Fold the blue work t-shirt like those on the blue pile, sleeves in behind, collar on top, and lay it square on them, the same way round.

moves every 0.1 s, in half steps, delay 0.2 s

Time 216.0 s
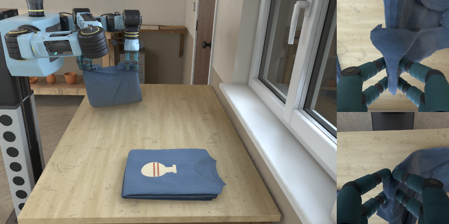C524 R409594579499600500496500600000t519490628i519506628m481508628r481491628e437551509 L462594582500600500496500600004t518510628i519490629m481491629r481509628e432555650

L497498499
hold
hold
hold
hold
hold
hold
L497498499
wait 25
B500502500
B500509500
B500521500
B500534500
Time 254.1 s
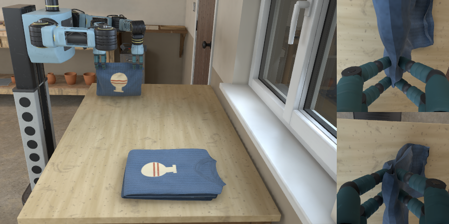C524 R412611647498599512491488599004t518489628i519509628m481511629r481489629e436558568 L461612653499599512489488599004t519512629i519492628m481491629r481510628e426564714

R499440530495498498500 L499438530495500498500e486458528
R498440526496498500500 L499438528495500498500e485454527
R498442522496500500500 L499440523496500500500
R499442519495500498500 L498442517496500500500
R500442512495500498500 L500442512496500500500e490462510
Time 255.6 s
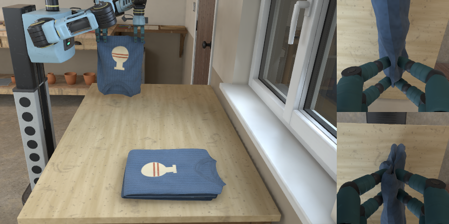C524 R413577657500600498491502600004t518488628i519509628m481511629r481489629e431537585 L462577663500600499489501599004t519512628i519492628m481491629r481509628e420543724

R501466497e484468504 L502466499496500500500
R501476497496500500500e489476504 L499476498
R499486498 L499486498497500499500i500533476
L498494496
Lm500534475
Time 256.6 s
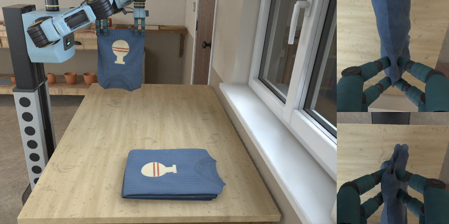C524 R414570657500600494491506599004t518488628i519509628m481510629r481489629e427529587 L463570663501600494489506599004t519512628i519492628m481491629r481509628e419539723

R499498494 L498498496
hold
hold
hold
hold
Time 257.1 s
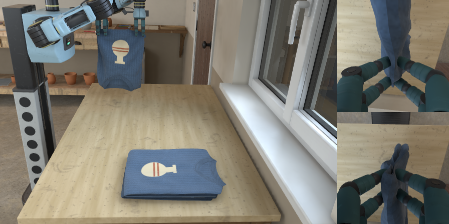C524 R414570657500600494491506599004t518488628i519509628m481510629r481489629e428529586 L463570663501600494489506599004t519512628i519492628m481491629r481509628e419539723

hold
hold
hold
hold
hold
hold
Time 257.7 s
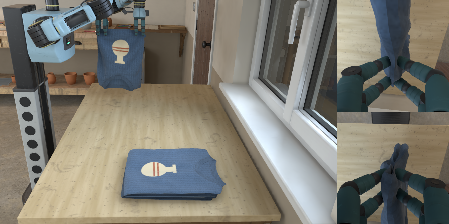C524 R414570656500600494491506599004t518488628i519509628m481510629r481489629e428529586 L463570662501600494489506599004t519512628i519492628m481491629r481509628e419539723

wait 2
R499498494500498500500 L498498496500498500500
R501498490500496500500 L500498496500496500500
R505498484499494498500e501496486 L503496494500492500500
R506496478499492498500e498490480 L504496491500492500500
R509496475497490499500e496484477 L504494491497490499500
R510494472497488499500e497484474 L506494490497488499500
R510494469497486499500 L507492492497486499500
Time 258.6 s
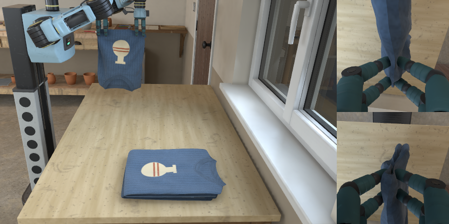C524 R415570655501600494488506599004t518488628i519509628m481510629r481489629e428528584 L464569662501600494486506599004t519512628i519492628m481491629r481509628e419539723

R513494465497484499500 L509494491497484499500
R515494462497482499500e499492466 L510494490497484499500r500467476
R519492460496482497500e495484462 L511492487497482499500
R521492456495480498500e494484460 L511492487497480499500
R522492453495480498500e498492460 L508492486496478497500
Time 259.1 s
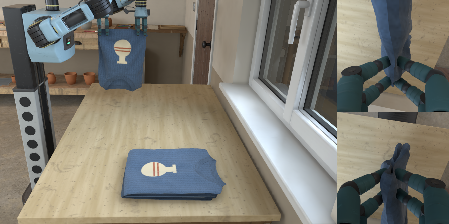C524 R417569648502600492478508597004t519488628i519509628m481510629r481489629e428527578 L466568660502600492476508597004t518512628i519492628m481491629r481509628e420538721

R523492451495478498500e496492456 L511492487496478497500
R527492449495476498500e492486452 L513492486495476498500
R529492445494474497500e491490450 L513492486494474497500
R533492443494474497500e493496451 L512492484494474497500
R534492442494472497500e493498449 L509492484495472496500
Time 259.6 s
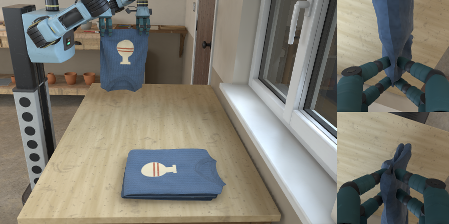C524 R423567639504599490464511593004t519488628i519509628m481510629r481489629e426524569 L469567658504599490462511592003t518512628i519492628m481492629r481509628e421538719

R536492441494472497500e487492448 L511492483495472496500
R538494440494470497500e486494446 L511492483495470496500
R540492439494470494500e482492446 L510492481495470496500
R542490440494470494500e480492447 L509490479495470496500
R542490440494470494500e483498448 L508490477494470494500
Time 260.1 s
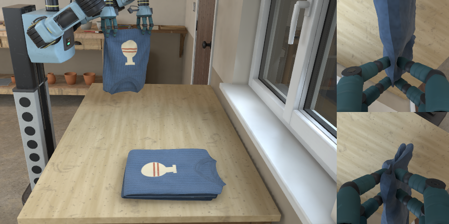C524 R430566627508599487447515583004t519488628i519509628m481510629r481489629e424522558 L472566654509599488445515582003t518511628i519492628m481492629r481509628e421537717

R544490439494470494500e486508450 L506490478494468494500
R544492439494468494500e491518450 L506494478494468494500
R547496440494468494500e492522452 L507496476494468494500
R548498442494468494500e492524452 L507498476494468494500
R548498442494468494500e490524453 L504498475494468494500
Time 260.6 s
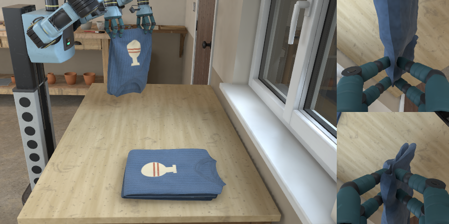C524 R440564614515598487431520569004t519489628i519509628m481510629r481489629e420523547 L474564650515598487429520568003t518511628i519492628m481492629r481509628e422535715

R549498443494468494500e487522457 L504498475494468494500
R548498446494470494500 L502498474497470495500
R549500448496470493500 L501498472497470495500
R547500449496470493500 L501498472497470495500
R548500451496470493500 L502498471496470493500
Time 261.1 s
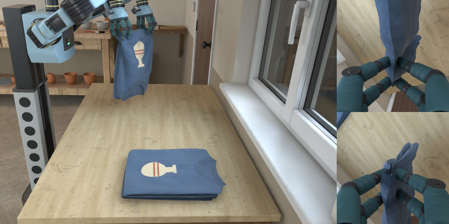C524 R449564603521597488419524553004t519489628i519509628m481510629r481489629e418527537 L476564645521597487418525551003t518511628i519492628m481492629r481509628e422534712

R547498453496472493500r500534476 L501498472496472493500
R547498456498472492500 L501500472497472495500
R543498458498474492500 L501500472497472495500
R540498462498474492500 L501498472499474494500
R540498464496474493500 L499498473499476494500
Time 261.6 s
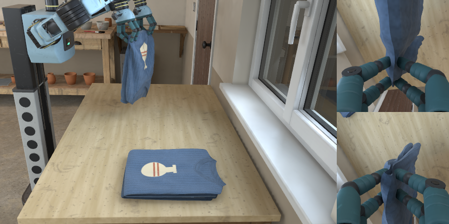C524 R461564592528596491410529533003t519489628i519509628m481510629r481489629e415532530 L477564639528596491409529531003t518511628i519492628m481492629r481509628e423532707

R539498467499476494500 L497498474499478494500
R535498469499478494500 L498498476499478494500e501486472
R533498473499480494500 L498498476499478494500
R529498475499480494500 L499498478500480496500
R529498477499482494500 L497498479498482496500
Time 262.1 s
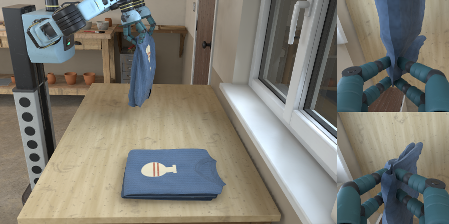C524 R470564584533594495407533516003t519489628i519509628m481510629r481489629e412536525 L477564633533594495407533514003t518511628i519492628m481492629r481509628e424530701

R525498479500484496500 L498500483498484496500
R523498483500486496500 L498500485498486496500
R519498485498488496500 L498500488500488496500
R517498489498488496500 L498498488501488497500
R513498491498490496500 L497498490499490498500m500533476
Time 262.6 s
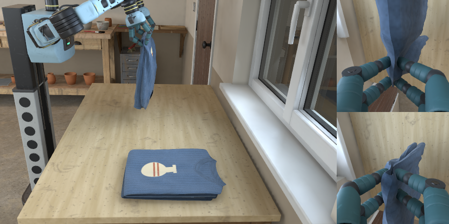C524 R476564578536593499407536505003t519489628i519509628m481510629r481489629e411538523 L477564628536593499407536502003t518511628i519492628m481492629r481509628e424528696

R511498494501492497500 L498498492499492498500
R505498497
L497498499
hold
hold
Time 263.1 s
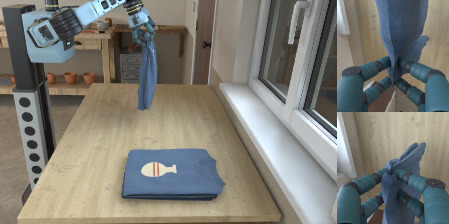C524 R479564576537593502407537499003t519489628i519509628m481510629r481489629e410539522 L478564626537593502407537497003t518511628i519492628m481492629r481509628e424528693

hold
hold
R496496505 L497498506
R497496506
hold
L496498505
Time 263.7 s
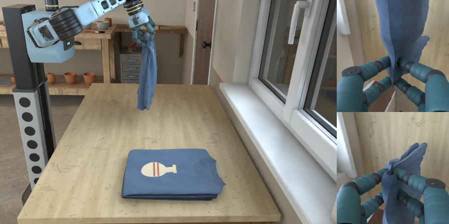C524 R480564576538593502407538499003t519489628i519509628m481510629r481489629e410539522 L478564626537593502407537496003t518511628i519492628m481492629r481509628e424528692

hold
R496498502
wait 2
B500499500
B501494500
B503488500
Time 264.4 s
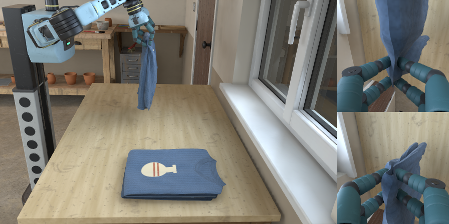C524 R479564576538593502407538499003t519489628i519509628m481510629r481489629e411539522 L477564626537593502407537496003t518511628i519492628m481492629r481509628e424528693

B504480500
R499502494500498500500 B505473500
B507466500
B508461500
B509455500
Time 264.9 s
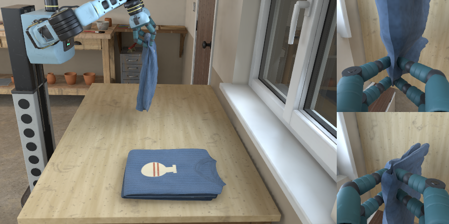C524 R481564570538593501407538498003t519489628i519509628m481510629r481489629e412539515 L479564620537593502407537496003t518511628i519492628m481492629r481509628e426528685

B510450500
B511446501
B512442501
B512439500
B513437500
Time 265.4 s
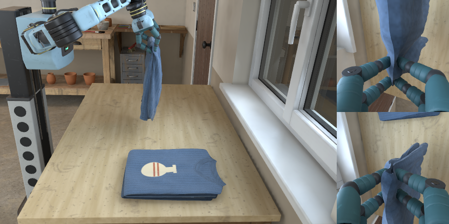C524 R487564546537593502407538498003t519489628i519509628m481510629r481489629e418539491 L485564595537593502407537496003t518511628i519492628m481492629r481509628e431528662

B513435500
B514434500
B513434500
B513435500
B513437500
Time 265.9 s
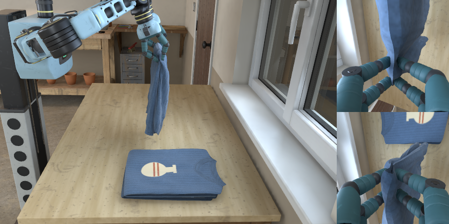C524 R495564512537593502407538498003t519489628i519509628m481510629r481489629e427539458 L493564562537593502407537496003t518511628i519492628m481492629r481509628e440528629

R496496505 B513440500
B512443501
B511446501
B510450500
B508456500
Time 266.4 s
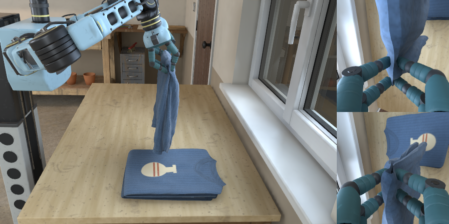C524 R503564483537593502407537498003t519489628i519509628m481510629r481489629e435539426 L501564533537593502407537496003t518511628i519492628m481492629r481509628e448528597

B507462500
B506468500
B506474500
B504481500
B503488500
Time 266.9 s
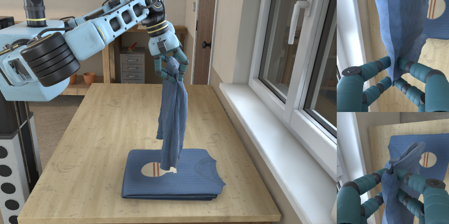C524 R509564458537593502407538498003t519489628i519509628m481510629r481489629e440539404 L507564508537593502407537496003t518511628i519492628m481492629r481509628e453528575

hold
hold
hold
hold
hold
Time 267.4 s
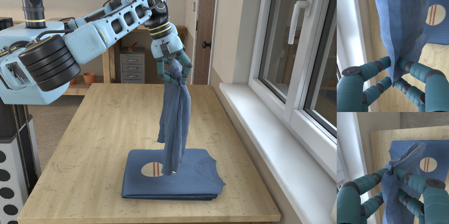C524 R511564453537593502407537498003t519489628i519509628m481510629r481489629e442539399 L508564502537593502407537496003t518511628i519492628m481492629r481509628e454528570

hold
hold
hold
hold
hold
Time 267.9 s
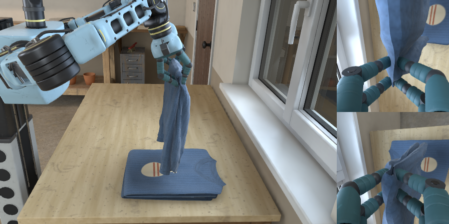C524 R510564453537593502407537498003t519489628i519509628m481510629r481489629e442539398 L508564502537593502407537496003t518511628i519492628m481492629r481509628e454528569

hold
hold
hold
hold
hold
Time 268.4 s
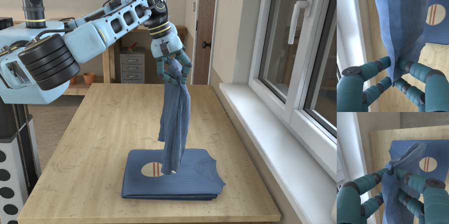C524 R510564453537593502407538498003t519489628i519509628m481510629r481489629e442539398 L508564503537593502407537496003t518511628i519492628m481492629r481509628e454528569

hold
hold
hold
hold
hold
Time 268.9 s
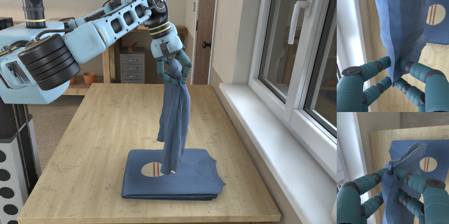C524 R510564453537593502407538498003t519489628i519509628m481510629r481489629e442539398 L508564503537593502407537496003t518511628i519492628m481492629r481509628e454528569

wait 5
R499498503 L499498503
R502498504
R505498504499498498500 L505498504499498498500
R509498504500498496500 L509498504500498496500
R514498504 L515500506
R520498503501498493500 L518500504501500493500
R525500504501498493500 L523500505501498493500
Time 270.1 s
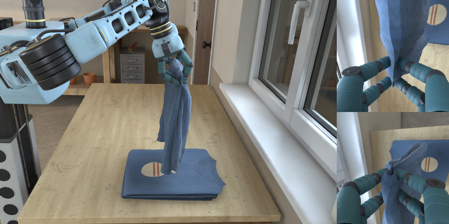C524 R512564453538592502408538497003t519489628i519509628m481510629r481489629e442539399 L509564503538593502408538496003t518511628i519492628m481492629r481509628e454528569

R530500504500498491500 L526500506500498491500
R533500507500498491500 L531500506500498491500
R535500506500498491500 L533500507500498491500
R541500507500498488500 L536500507500498488500
R542500506500498488500 L539500508500498488500
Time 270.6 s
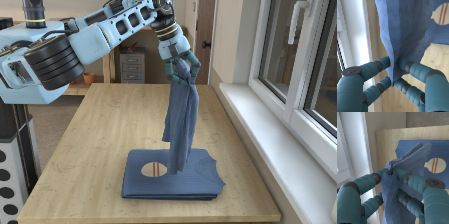C524 R517564454542591503409542497003t519489628i519508628m481510629r481489629e444540400 L515564503542591503410542495003t518511628i519492628m481492629r481509628e455529568

R546502504501498486500 L541502507499498487500
R547502506501498486500 L545502507499498487500
R550502507501498486500 L545504507499498487500
R550504507499498487500 L545504507501496486500
R550504507499498487500e514500517 L545504507501496486500
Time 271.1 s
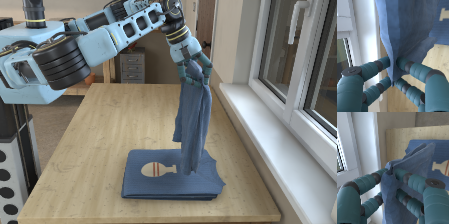C524 R527565454549587504413549496003t519489628i519508627m481510628r481489629e447541403 L524565504549587503413549494003t518511628i519492628m481492629r481509628e456530566

R550504507501498486500 L545504507499496487500
R550504507502496487500 L545504507500498488500
R548508508500496488500 L545506507500498488500
R548508508500498488500 L543510508500498488500e504510475
R545510507500498488500 L542510506500498488500
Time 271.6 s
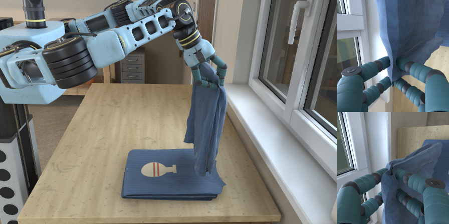C524 R539566455556583505418556495003t519489628i519508627m481510628r481489629e450541406 L534566505556583505418556493003t518511628i519492629m481492629r481509628e457533562

R542510506500498488500r500535476 L539510508500498488500
R538510506501498490500 L535510506501498490500
R535510506501498490500 L532510508500498491500m500533475
R532508505501498490500 L531508506500498491500
R528506505500498491500 L525508504501498493500
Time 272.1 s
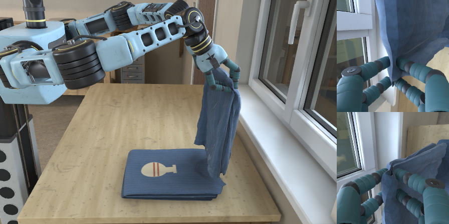C524 R549568456562579506422562494003t519489628i519508627m481509628r481489629e453543410 L544568506562578506422562492003t518511628i519492629m481492629r481509628e457535558

R523506505501498493500r500535475 L521506505501498493500
R519506505499498494500 L516506505
R515504503 L512504505500498496500
R509502504500500496500 L509504504
R505500502 L504502503500500496500
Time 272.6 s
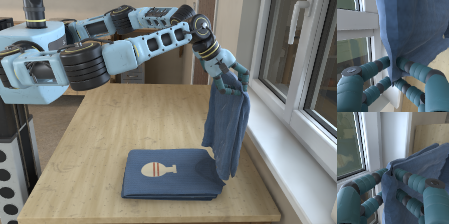C524 R555570457565576508425566494003t519489628i519508627m481509628r481489629e455545413 L550570506565575508425566492003t518511628i519492629m481492629r481509628e457538554

hold
R499498503
hold
hold
R496498502
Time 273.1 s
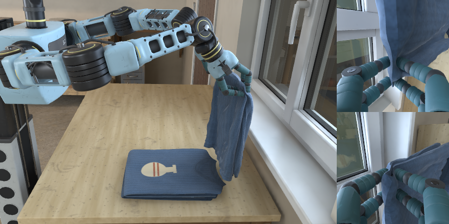C524 R557571457566575508426567494003t519489628i519508627m481509628r481489629e456545413 L552571506567574508426567492003t518510628i519492629m481492629r481509628e457539553

hold
hold
hold
hold
hold
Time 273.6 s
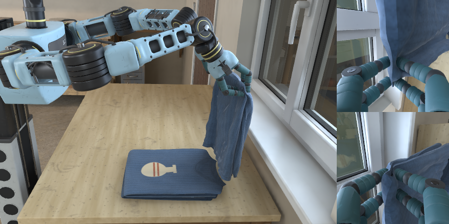C524 R557571457566574508426567494003t519489628i519508627m481509628r481489629e456545414 L552571506567574508426567492003t518510628i519492629m481492629r481509628e457539553

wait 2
R507500505500498496500 L508500507
R520500507 L518502508500498496500
R525504509501498493500 L526506511499498494500
R525508509500500491500 L525510509500500491500
R519514505 L518516508
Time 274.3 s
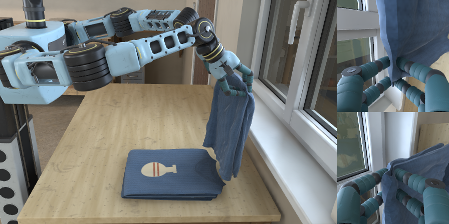C524 R559571457567574508427568493003t519489628i519508627m481509628r481489629e457546414 L554571507567573508427568492003t518510628i519492629m481492629r481509628e457540552

R510518506499500494500 L510518506499500494500
R502522504500500496500 L503522505
R496524502 L495524503
R487520501 L485520502
R477514499e494500485 L475514500
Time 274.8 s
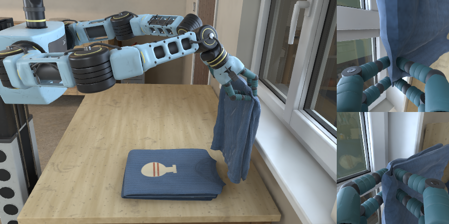C524 R563575458570571508429571493003t519489628i519508627m481509628r481489629e458548416 L558575508570571508430571492003t518510628i519491629m481492629r481509628e458543550

R464510497 L463510500
R454506496 L453508498
R450506496 L446508498e501480538
R448508497 L445508496
R451510495 L450510496
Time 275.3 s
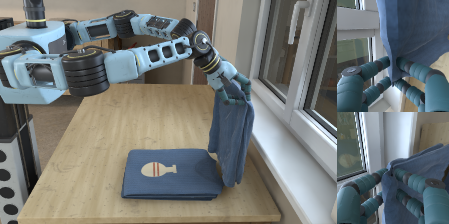C524 R558578457571570508430571494003t519489628i519508627m481509628r481489629e455548411 L552578507570571508430571492003t518510628i519491629m481492629r481509628e459542556

R454514496 L452514497500500500500
R457516496 L458516498
R457518496501500497500 L458518498
R457518496 L458520498
R457520496 L457520496
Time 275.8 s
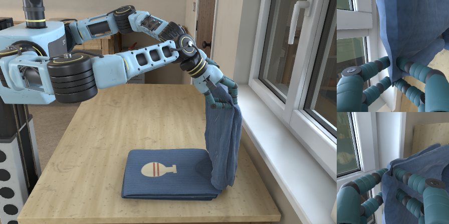C524 R548581456571570508430571494003t519489628i519508627m481509628r481489629e450549404 L543581506571570508430571492003t518510628i519491629m481492629r481509628e459538564

R458520498 L457522496499498498500
R460522497 L460522497
R461524496 L460524497e499498507
R462524498499498498500 L462524498500500500500r500467477e498496505
R462524498 L462524498
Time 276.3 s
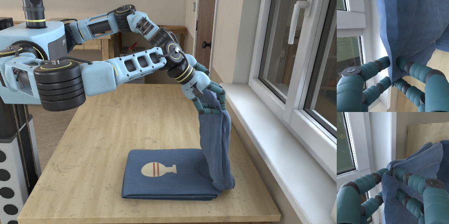C524 R541585455572569508431572494003t519489628i519508627m481509628r481489629e445551399 L535585505571570508431572492003t518510628i519491629m481492629r481509628e458538567

R462524498 L462524498
R464524497 L462524498499500498500
R464526497 L464524497
R467526498 L467526498
R467524498 L467526498
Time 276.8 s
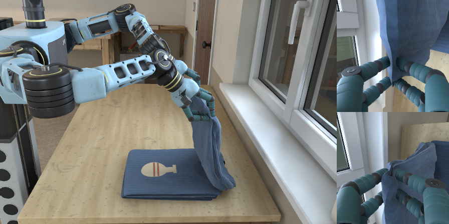C524 R533591454572569508431572493003t519489628i519508627m481509628r481489629e441554394 L527591504572569508431572492003t518510628i519491629m481492629r481509628e458538569

R467524498 L467526498
R469524497 L470526499
R470526499501500497500 L470526499
R472524499 L470526500
R472526499 L472524499
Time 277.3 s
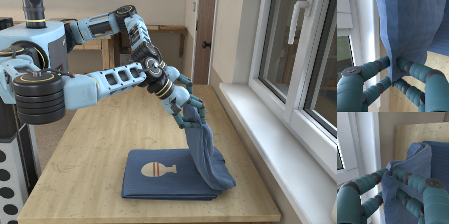C524 R527597454572569508431573493003t519489628i519508627m481509628r481489629e437556391 L521597503572569508432572492003t518510628i519491629m481492629r481509628e459539570

R474524498 L474524498e501500493
R474524498 L476524497e501500493
R477522499 L476522497e502504492
R477522499 L477522499502500499500
R479520500 L479520500
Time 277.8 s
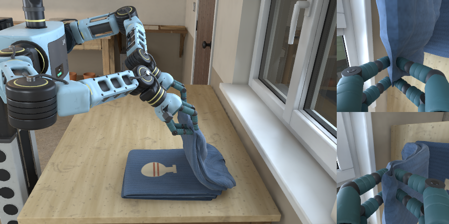C524 R522602453573568509432573494003t519489628i519508627m481509628r481489629e434558389 L516602503572569508432572492003t518510628i519491629m481492629r481509628e459540569

R485514502 L485516502
hold
hold
hold
hold
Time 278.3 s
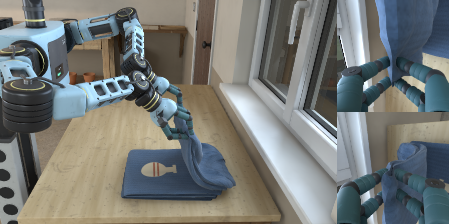C524 R519606453573568509432573494003t519489628i519508627m481509628r481489629e432559388 L513606502572569508432573493003t518510628i519491629m481492629r481509628e459541569

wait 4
R491506500 L491504500
R487512501 L487512501
R481520499 L481518499
R480522497 L478522498
R477524496 L476526497
R476526497 L476528497
R472528499498500501500 L474530498497498499500
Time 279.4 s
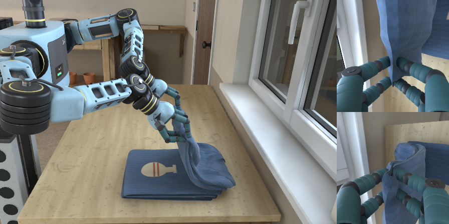C524 R517609452573568509432573494003t519489628i519508627m481509628r481489629e431560387 L511608502572569508432573493003t518510628i519491629m481492629r481509628e460542568

R471532498 L471532498
R469534497 L469534497
R467536498 L467536498500500500500
R464536497 L466536496e502512483
R464538497500500500500 L463538495
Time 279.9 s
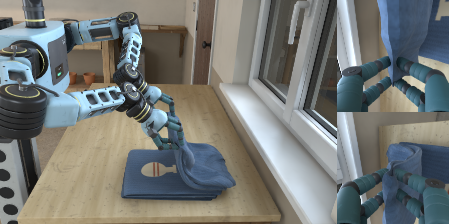C524 R512615452572569508432573494003t519489628i519508627m481509628r481489629e428562386 L506615501572569508432573491003t518510628i519491629m481492629r481509628e460546567

R461538496 L463538495
R461538496 L461540496498500501500
R460540497498500501500 L461540496
R460540497 L460540497
R460540497499500503500 L459542495499500503500
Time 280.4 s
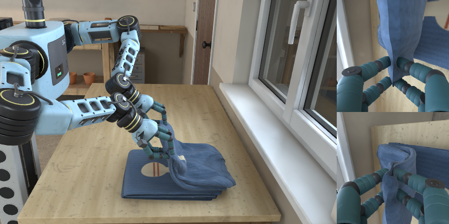C524 R504623451572569508432573494003t519489628i519508627m481509628r481489629e424564385 L499623500572569508432573492003t518510628i519491629m481492629r481509628e461549563

R459540495 L459540495
R459540495499500503500 L459540495499498503500
R459540495499500503500e491502496 L460540497e497522479
R460538497 L460538497499500503500
R460536497499500503500 L460536497499500503500
